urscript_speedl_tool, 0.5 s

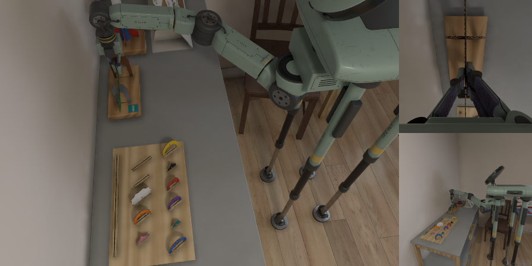R -346 915 908, -1 100 0, 99 1 13, 3. Base. Camera 1065, -2 84 55, 100 2 0

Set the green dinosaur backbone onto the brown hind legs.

speedl(in_tool([0.000, 0.001, 0.001, 0.00, 0.00, 0.00]), a=5)
rq_move(208)
set_base([0.000, 0.000, 0.000])
